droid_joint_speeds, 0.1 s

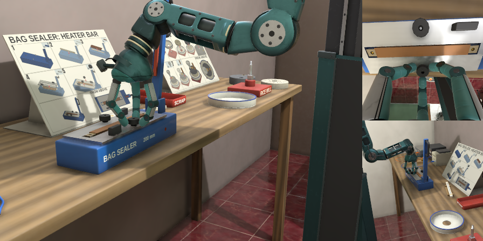R joints 48 5 99 31 -79 129, 369 -236 83, 0 0 -100, -100 -7 0, 31, tips 0 -24 152, 22 13 152, -20 11 152. Torso joints 807. Base. Camera 676 640 326, -42 -87 -26, -90 44 0

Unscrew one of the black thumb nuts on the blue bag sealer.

[-0.39, -0.15, 0.17, -1.40, 0.63, 2.24, 0.83, 0.000, 0.011, 0.000, 0.000, 0.000, 0.000, 0.011, -0.007, 0.001, 0.000, 0.000, 0.000, 0.00]
